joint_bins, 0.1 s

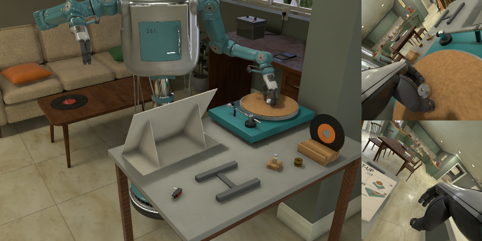R joints 44 75 -30 131 62 -68 36, 437 -294 430, 17 4 -98, 95 25 18, 44, tips 15 17 124, 21 77 125, 4 77 125. L joints -31 12 51 104 51 -56 -35, 184 545 99, 0 3 -100, -96 -27 0, 51, tips 15 -13 124, 21 -80 125, 4 -77 125. Torso joints 456. Base. Camera 1860 20 904, -88 4 -47, 5 100 -1

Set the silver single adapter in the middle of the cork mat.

128 128 128 128 128 128 128 118 128 128 128 128 128 128 128 128 128 127 129 129 132 128 125 131 138 128 127 128 128 128 128 128 128 128 128 128 128 128
